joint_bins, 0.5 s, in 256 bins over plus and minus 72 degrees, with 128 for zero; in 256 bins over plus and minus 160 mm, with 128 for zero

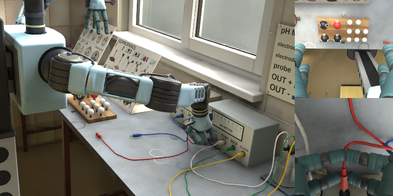R joints 82 44 -99 78 -99 66 127, 583 -263 21, 18 0 -98, 0 100 0, 0, tips 19 -4 107, 19 6 107, -19 11 107, -19 -11 107. L joints 142 60 -107 106 -57 110 -41, 381 265 377, 0 0 -100, 0 -100 0, 112, tips 19 66 131, 19 -66 131, -19 -66 131, -19 66 131. Torso joints 636. Base. Camera -249 -1173 663, 50 79 -36, 85 -52 5

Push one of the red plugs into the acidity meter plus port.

128 128 128 127 128 128 128 1 128 128 128 128 128 128 128 128 128 128 128 128 128 128 128 128 128 128 128 255 128 128 128 128 128 128 128 128 128 128 128 128 128 128 128 128
